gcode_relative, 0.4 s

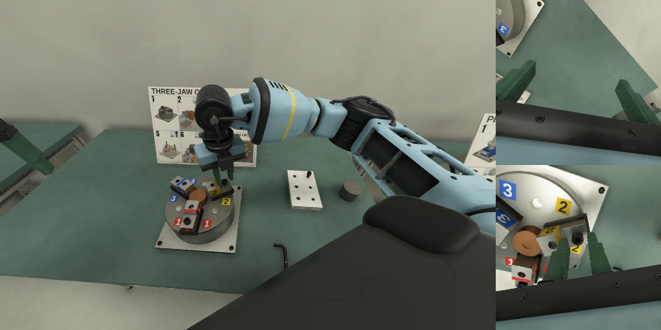R 487 -106 146, 1 0 -100, 0 -100 0, 25. L 514 252 303, -1 0 -100, 0 100 0, 110. Base. Head -26 46. Camera 188 -35 507, 63 -30 -72, -44 -90 0

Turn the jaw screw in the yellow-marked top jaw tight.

T1 G91 G1 X0.0 Y0.3 Z0.0 A-0.3 B-0.1 C50.8 S25.3
